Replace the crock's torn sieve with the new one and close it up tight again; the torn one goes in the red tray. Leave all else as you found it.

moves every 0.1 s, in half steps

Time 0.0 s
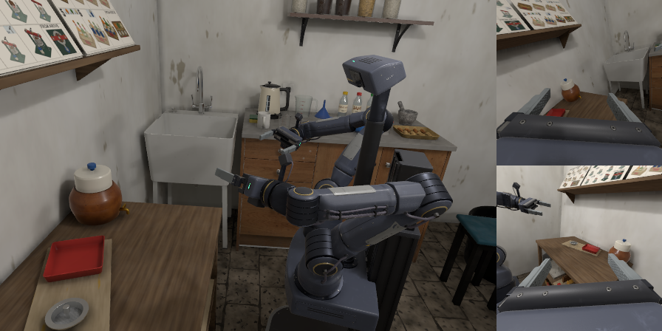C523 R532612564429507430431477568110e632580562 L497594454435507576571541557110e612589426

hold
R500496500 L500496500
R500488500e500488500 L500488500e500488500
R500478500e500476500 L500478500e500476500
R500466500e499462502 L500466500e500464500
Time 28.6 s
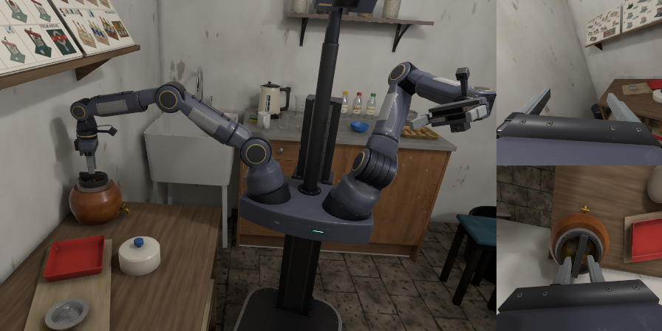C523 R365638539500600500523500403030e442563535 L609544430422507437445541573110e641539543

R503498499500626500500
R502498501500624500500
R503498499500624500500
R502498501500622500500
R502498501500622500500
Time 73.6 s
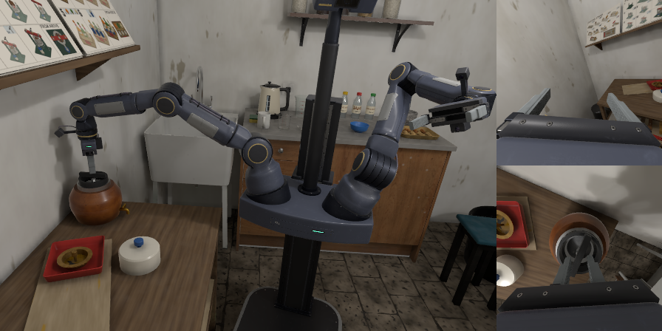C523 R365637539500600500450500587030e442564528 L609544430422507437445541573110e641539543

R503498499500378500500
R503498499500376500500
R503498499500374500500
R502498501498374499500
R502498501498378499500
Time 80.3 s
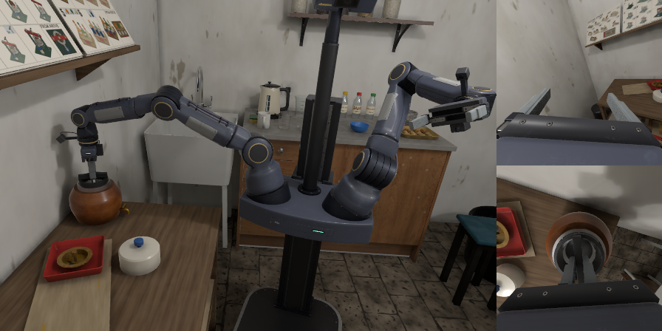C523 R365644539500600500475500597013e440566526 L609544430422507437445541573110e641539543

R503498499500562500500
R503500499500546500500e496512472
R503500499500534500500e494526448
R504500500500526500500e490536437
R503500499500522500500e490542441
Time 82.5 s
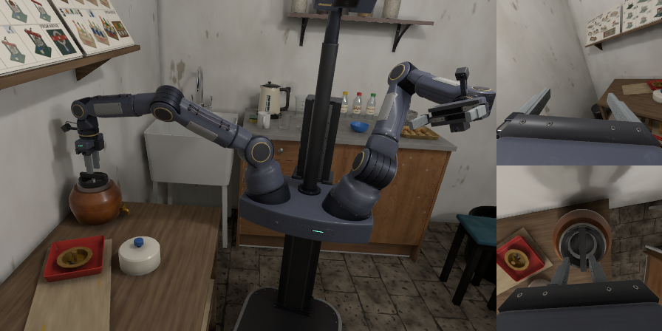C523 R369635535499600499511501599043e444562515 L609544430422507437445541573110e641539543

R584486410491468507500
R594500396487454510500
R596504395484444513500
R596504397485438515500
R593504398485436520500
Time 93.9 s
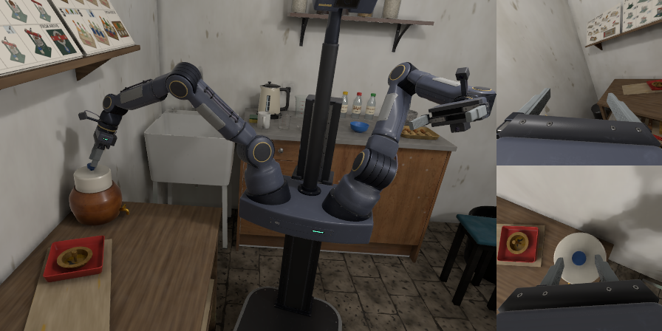C523 R368628540460590482458500591060e457545521 L609544430422507437445541573110e641539543

R586438543499512502500
R597456548500512500500
R593472548500510500500
R579480540501508498500
R559486529501508498500
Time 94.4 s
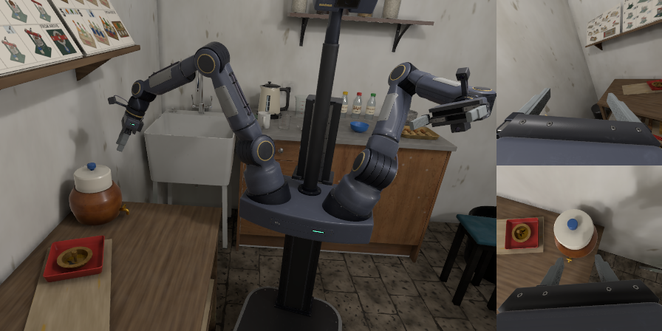C523 R389617551458589486467500594060e478529530 L609544430422507437445541573110e641539543

R540490519
R521494511500502500500
hold
hold
R501500498
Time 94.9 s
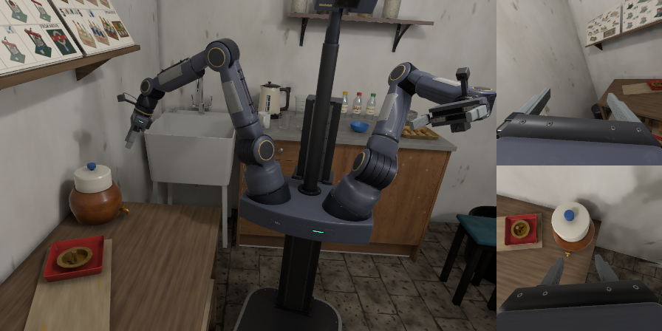C523 R395615554457589486469500595060e484527535 L609544430422507437445541573110e641539543

hold
hold
hold
hold
hold
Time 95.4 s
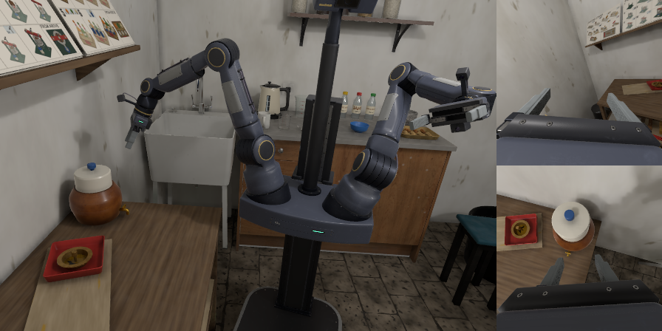C523 R395616554457589486469500595060e484527535 L609544430422507437445541573110e641539543

hold
hold
hold
hold
hold
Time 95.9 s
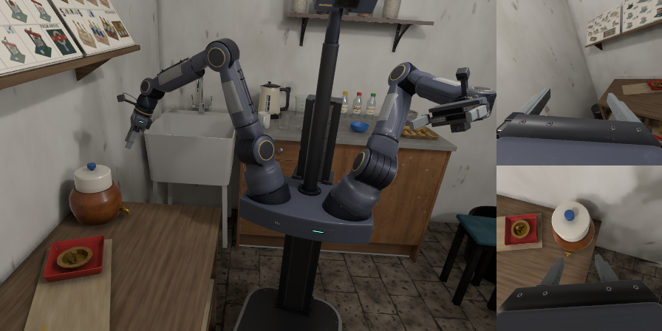C523 R395616554457589486469500595060e484527535 L609544430422507437445541573110e641539543

done
